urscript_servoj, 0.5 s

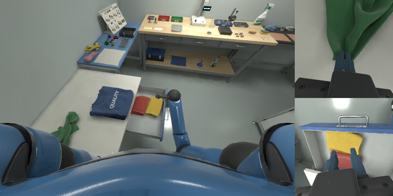R joints -10 3 119 -4 -104 101, 490 -156 946, 31 -1 -95, -95 4 -31, 30. L joints 98 3 104 13 -92 -78, 70 641 868, 19 27 -94, 33 -92 -20, 2. Torso joints 720. Base. Head 0 57. Camera 100 0 1632, 54 0 -84, 0 -100 0
servoj([-0.1788, 0.0520, 2.0691, -0.0684, -1.8096, 1.7690]) # right
rq_move(173) # right
servoj([1.7130, 0.0443, 1.8178, 0.2299, -1.6069, -1.3543]) # left
rq_move(250) # left
set_torso([0.720])
set_base([0.000, 0.000, 0.0000])
set_head([-0.0003, 0.9995])

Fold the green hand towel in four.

servoj([1.7278, 0.0423, 1.8190, 0.2330, -1.6110, -1.3749]) # left
rq_move(255) # left
set_head([0.0025, 1.0000])
